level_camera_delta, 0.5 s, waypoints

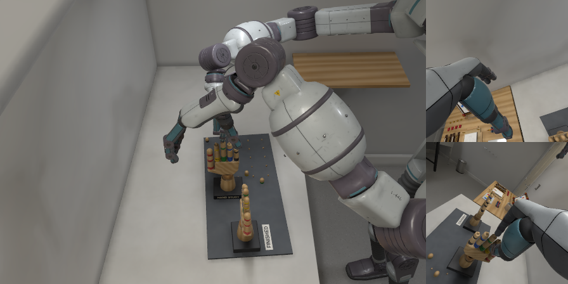R -18 935 1009, -1 99 -17, -3 -17 -99, 11, tips 21 36 153, 23 81 155, 9 55 93. L -51 647 655, 0 100 0, 99 0 13, 119, tips 22 14 152, 30 -130 154, 6 -130 154. Base. Camera 1215, -4 69 72, 100 5 0

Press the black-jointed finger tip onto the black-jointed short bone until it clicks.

R484521557505500500499t500500500i500499500m500499499 L498499500500500500500 B500500500
